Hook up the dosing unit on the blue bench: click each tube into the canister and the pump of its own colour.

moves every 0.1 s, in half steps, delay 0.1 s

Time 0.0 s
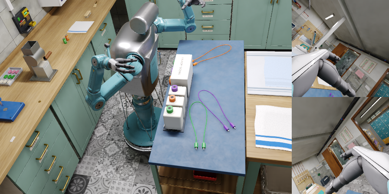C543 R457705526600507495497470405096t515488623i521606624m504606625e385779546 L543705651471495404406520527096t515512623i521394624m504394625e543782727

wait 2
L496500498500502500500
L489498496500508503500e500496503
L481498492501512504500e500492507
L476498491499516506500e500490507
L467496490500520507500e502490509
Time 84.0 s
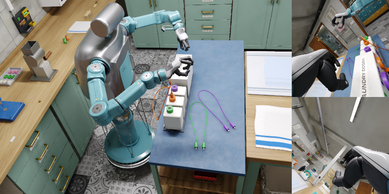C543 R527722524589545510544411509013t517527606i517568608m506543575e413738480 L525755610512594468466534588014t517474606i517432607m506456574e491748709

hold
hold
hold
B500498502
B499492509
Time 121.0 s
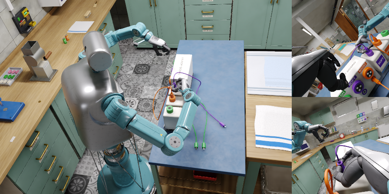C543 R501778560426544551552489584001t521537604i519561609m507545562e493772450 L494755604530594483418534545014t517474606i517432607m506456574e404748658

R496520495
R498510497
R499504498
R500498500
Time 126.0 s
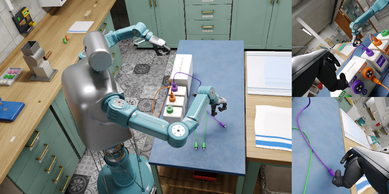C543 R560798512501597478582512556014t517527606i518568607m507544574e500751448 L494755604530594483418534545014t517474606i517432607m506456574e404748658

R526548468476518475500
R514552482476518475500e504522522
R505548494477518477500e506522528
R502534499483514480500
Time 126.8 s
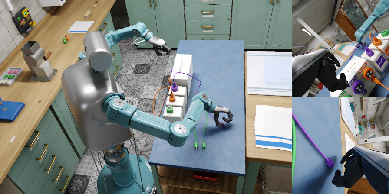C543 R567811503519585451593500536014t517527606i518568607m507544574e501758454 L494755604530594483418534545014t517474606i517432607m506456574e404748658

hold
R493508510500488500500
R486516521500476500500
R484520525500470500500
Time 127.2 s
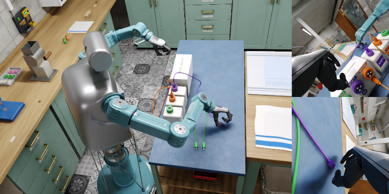C543 R566812505521585452591500541014t517527606i518568607m507544574e501758454 L494755604530594483418534545014t517474606i517432607m506456574e404748658

R485520524500472500500
R491522514500482500500
R498522504
R500518500500498500500
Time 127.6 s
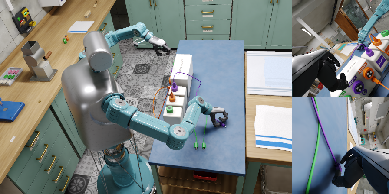C543 R564817509529585456584500555014t517527606i518568607m507544574e499760452 L494755604530594483418534545014t517474606i517432607m506456574e404748658

R500512500
hold
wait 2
Rt500504500i500495500
hold
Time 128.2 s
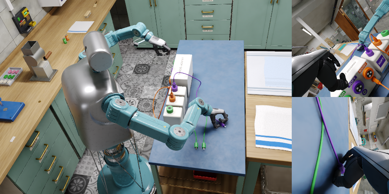C543 R564819509529585456583500555014t517527606i518568607m507544574e499761452 L494755604530594483418534545014t517474606i517432607m506456574e404748658

hold
Rt500502500i500495500
Rt500502500
Rt500498500i500499500
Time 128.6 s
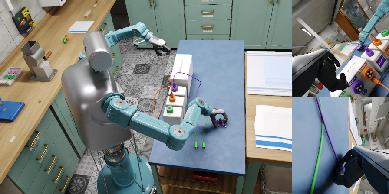C543 R564819509529585456583500555008t517530607i518563608m507544574e499761452 L494755604530594483418534545014t517474606i517432607m506456574e404748658

Rt501507496i502493496m500500498
Rt502516491i503485491m500500497
Rt502520489i503483489
Rt501514493i502488493m500500497
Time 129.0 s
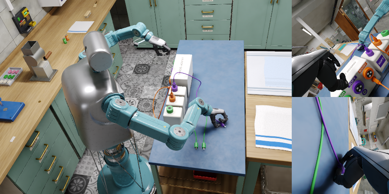C543 R564819509529585456583500555005t518532605i519560606m507544573e499761452 L494755604530594483418534545014t517474606i517432607m506456574e404748658

R500498500t501511496i502489495m500500497
R500492500t501508497i501490496m500500497
R500480500i502490496m500500497
R498470501m500500497
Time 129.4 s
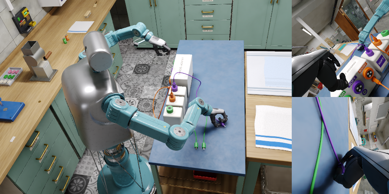C543 R564818509529585456583500555004t518533606i519560607m507544569e499760452 L494755604530594483418534545014t517474606i517432607m506456574e404748658

R496460505
R494450509t500509495m500500497
R493450510e508476501
R494460509
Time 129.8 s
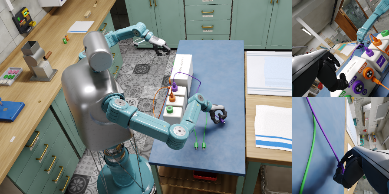C543 R563810510529585456583500555004t518533606i519560607m507544566e500758451 L494755604530594483418534545014t517474606i517432607m506456574e404748658

R496472505m500501498
hold
hold
R500500500
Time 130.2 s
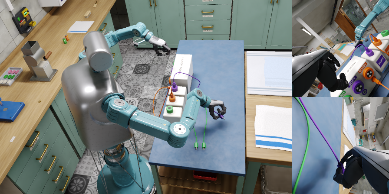C543 R562804511529585456583500555004t518533606i519560607m507545563e501755451 L494755604530594483418534545014t517474606i517432607m506456574e404748658

hold
R499494506500498500500
R496480511500494500500
R491464527500486500500
R485448549500480500500
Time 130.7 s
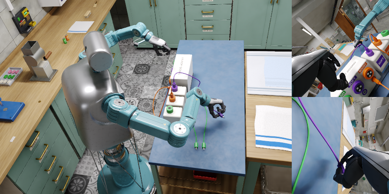C543 R562801513531585457581500558004t518533606i519560607m507545563e501754451 L494755604530594483418534545014t517474606i517432607m506456574e404748658

R476440568500478500500
R474440575500476500500
R474444578500476500500
R475446577500476500500e517478545
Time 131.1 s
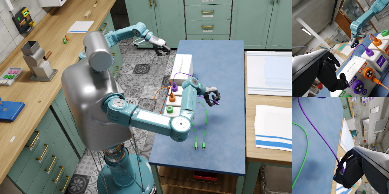C543 R557789527538585463570500571004t518533606i519560607m507545563e504751456 L494755604530594483418534545014t517474606i517432607m506456574e404748658

R475446579500476500500e516474548
R475448579500476500500
R475450579500476500500
R475450579500476500500
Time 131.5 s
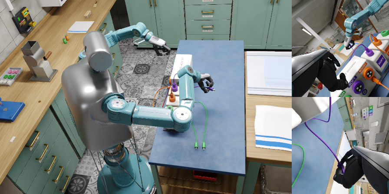C543 R552778544543585470557500582004t518533606i519560607m507545563e507746466 L494755604530594483418534545014t517474606i517432607m506456574e404748658

R475452579500476500500
R473452581500476500500
R476456574502476499500
R479462561503476500500
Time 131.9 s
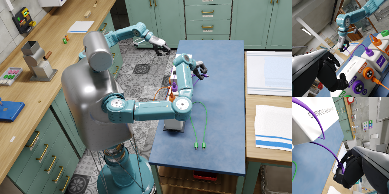C543 R547767562548585478542500591004t518533606i519560607m507545563e509742479 L494755604530594483418534545014t517474606i517432607m506456574e404748658

R485472544501480502500
R491482527500486500500
R495490516502490499500
hold
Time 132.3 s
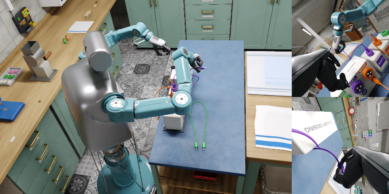C543 R544762570551585485529500596004t518533606i519560607m507545563e509739485 L494755604530594483418534545014t517474606i517432607m506456574e404748658

hold
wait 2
B500501499
B501507493
B503518481
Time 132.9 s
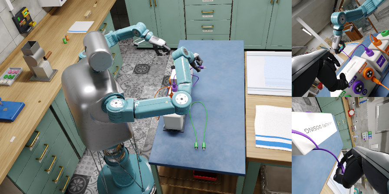C543 R544762571551585486528499596004t518533606i519560607m507545563e509739485 L494755604530594483418534545014t517474606i517432607m506456574e404748658

B506531466
B508542454
B510551445
R500500500498500501500 B512557439
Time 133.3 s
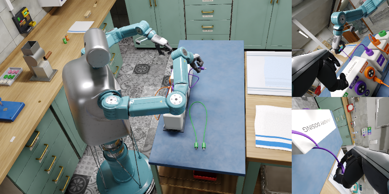C543 R545762568549585481537499593004t518533606i519560607m507545563e501739486 L498755606528594481422534553014t517474606i517432607m506456574e413748668

B513561435
B514561434
R501500502 B513558437
B511552443
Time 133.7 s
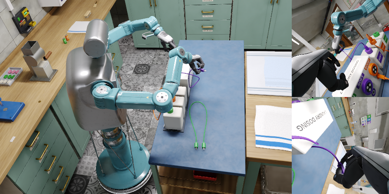C543 R544762564544585472554500584004t518533606i519560607m507545563e486739492 L506755610524594475434534567014t517474606i517432607m506456574e435748688

B509543452
B507533463
B504521476
B501509490
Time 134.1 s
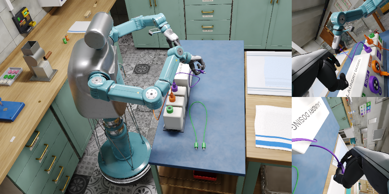C543 R544762561539585465566500575004t518533606i519560607m507545563e475739499 L513755612520594472445534576014t517474606i517432607m506456574e454748699

hold
hold
hold
hold
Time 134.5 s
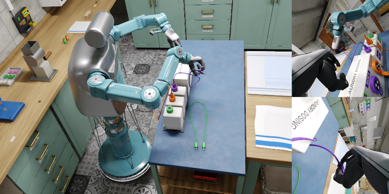C543 R543762560539585464568500573004t518533606i519560607m507545563e474739499 L513755612519594472446534577014t517474606i517432607m506456574e457748700

hold
hold
R494484502498498501500
R485470506497496502500
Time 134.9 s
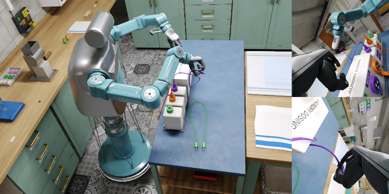C543 R543762560539585464568500573004t518533606i519560607m507545563e474739499 L513755612519594472446534577014t517474606i517432607m506456574e456748700

R453460518494494505500
R422460526491492504500
R405468534491492504500t501510496i502489494
R401482535492492506500t501512494i502487492
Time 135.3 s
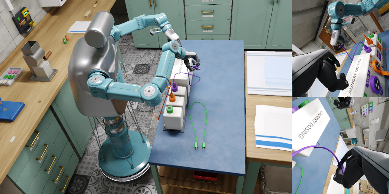C543 R534754563538584462564505576004t518533606i519560607m507545563e474735500 L513755612519594472446534577014t517474606i517432607m506456574e456748700

R398490534492492506500t501515492i502485490
R398494534492490506500t502517490i503483489e505478516
R397498536492490506500t502519489i504481488 L501504492503504500500
R398500537492490506500t502521488i503479486e506466528 L503508480507510502500
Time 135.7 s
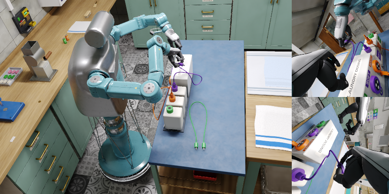C543 R513751571538583460559511580004t519533606i520559607m507545563e475731503 L513755612519594472446534577014t517474606i517432607m506456574e456748700

R398504537492490506500i504480486e502442529 L506516465509518506500
R401510538492490506500t501523487i505478485e497426535 L510524457513522508500
R407524543493490508500e499442546 L507530462515524506500
R419542549493490508500e507478562 L505528474515524506500
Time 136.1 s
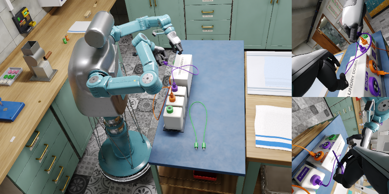C543 R491752578539582458553518583003t519534606i519559607m507545563e475720509 L514759606513596476454527585014t517474606i517432607m506456574e462747693

R439562556495490506500e516522571 L503524488512518506500
R462576559494490505500e517544572 L504514495507512502500
R481586557494488505500 L500508497503506500500
R497592555495488504500t501521488i505479486
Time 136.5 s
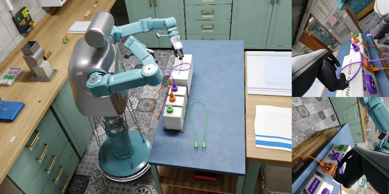C543 R478764590539581456546524586003t519534606i518559607m507545563e478721523 L515764602507598483466518592014t517474606i517432607m506456574e467747687

R506594551496488505500i505479485 L500500500
R509596548496488505500t501522487i505478484
R511596544495488504500
R517596540497486502500e495566524
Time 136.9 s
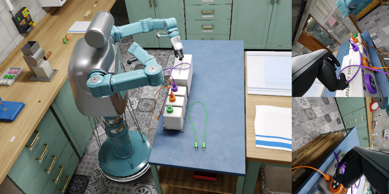C543 R478784601539581456537529588003t519534606i518559607m507545563e479733534 L515764602506598484467518593014t517474606i517432607m506456574e467747687

R530594530498486504500e493574508
R546586518498488504500
R558560504498488504500t502523485i505478485 L500500500
R562532496500486503500
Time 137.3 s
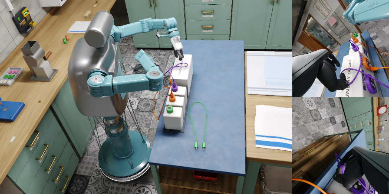C543 R484804607541581457529533590003t519534606i518559608m507545563e478746537 L515764602506598484467518593014t517474606i517432607m506456574e467747687

R547514492500490503500
R530504493501494502500t501520489i504480488m500500499
R515500496500496500500t501516492i504483491m500501498
Rt500512494i503487493
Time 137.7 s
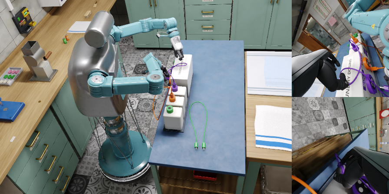C543 R494808606542581460521534592003t519534606i518559608m507545563e478747533 L515764602506598484467518593014t517474606i517432607m506456574e467747687

Rt500511495i502488494
Rt500511494m500500501
hold
hold
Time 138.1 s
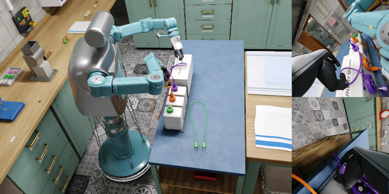C543 R495808606543581460521534592004t518533607i518559608m507546561e478747533 L515764602506598483467518593014t517474606i517432607m506456574e467747687

R500500500501500502500 L511488494498502501500
R502500499501500504500 L527478489496504501500
R503500498502500506500 L556480478494504499500
R503500500502500506500 L577496466493506498500
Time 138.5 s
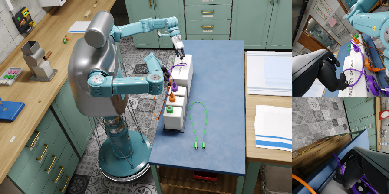C543 R495808606542582460520534592004t518533606i518559608m507546562e478747532 L517762601506598482468519593014t517474606i517432607m506456574e468746685

R503500500501500504500 L585526463492506496500
R503500500501500504500 L581556464490504497500
R503500500502500506500 L573574467490504497500
R504500499502502506500 L562578473491504494500
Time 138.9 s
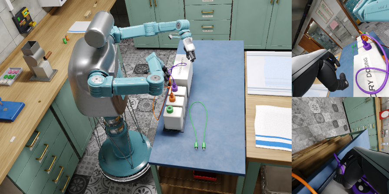C543 R495808606539584461519534592004t518533606i518559608m507546562e478748532 L534766594506597476472525593014t517474606i517432607m506456574e474748671

R503500498501502504500 L534576485491502494500
R503500498501500504500 L508570497491502494500
R506498501 L497552502492502496500
R509500498 L495534504
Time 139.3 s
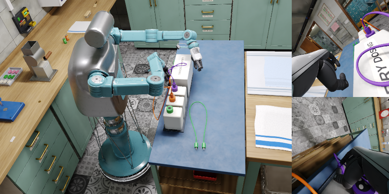C543 R496808606535585462518534592004t518533606i518559608m507546562e478748531 L541782590508595469475532591014t517474606i517432607m506456574e474756663

R510500497 L494516502499500498500
R510500497 L490504503
R509498498 L487500502
R509500498 L490500503e496500515
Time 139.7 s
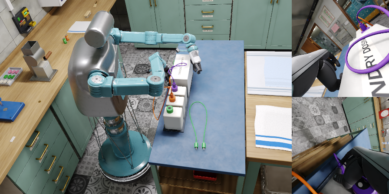C543 R498808606535586462518534592004t518533606i518559608m507546562e478748530 L540786590509594467476534591014t517474606i517432607m506456574e473760664

Le498496511
Rt501514493i503486492m500499500
Rt501517491i503483490
Rt501519489i504481488
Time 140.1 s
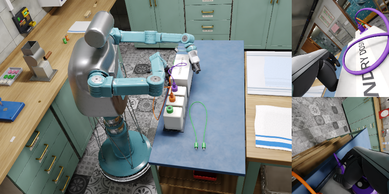C543 R499808606535586462517534593004t518533606i518559608m507546562e478748530 L539786590509594467476534591014t517474606i517432607m506456574e472760667

R506498498t502523486i505478485
R512500496t502525484i504476483 L497502500
R520500493500500500500t503525484 L496504501
R524498489500498500500
